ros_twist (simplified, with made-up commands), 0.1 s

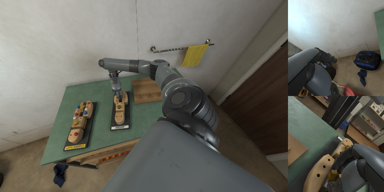R 536 -330 77, 0 1 -100, -76 65 0, 28, tips 17 25 123, 26 69 125, 6 70 125, -13 40 67. L 415 444 356, 0 0 -100, -100 0 0, 96, tips 17 13 122, 29 -106 123, 6 -107 125, -18 -107 121. Base. Head -52 50. Camera 98 -60 628, 39 -51 -77, -79 -61 0

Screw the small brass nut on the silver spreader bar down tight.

right_twist: {linear: {x: 0.011, y: -0.001, z: -0.002}, angular: {x: 0.01, y: -0.09, z: 0.27}}
right_gripper: {position: 0.028}
right_thumb: {thumb_x: 0.000, thumb_y: 0.000, thumb_z: 0.000}
right_index: {index_x: 0.000, index_y: 0.000, index_z: 0.000}
right_middle: {middle_x: 0.000, middle_y: 0.000, middle_z: 0.000}
right_ring: {ring_x: 0.000, ring_y: 0.000, ring_z: 0.000}
left_twist: {linear: {x: 0.000, y: 0.000, z: 0.000}, angular: {x: 0.00, y: 0.00, z: 0.00}}
left_gripper: {position: 0.096}
left_thumb: {thumb_x: 0.000, thumb_y: 0.000, thumb_z: 0.000}
left_index: {index_x: 0.000, index_y: 0.000, index_z: 0.000}
left_middle: {middle_x: 0.000, middle_y: 0.000, middle_z: 0.000}
left_ring: {ring_x: 0.000, ring_y: 0.000, ring_z: 0.000}
cmd_vel: {linear: {x: 0.000, y: 0.000}, angular: {z: 0.00}}
head: {pan: 0.00, tilt: 0.00}
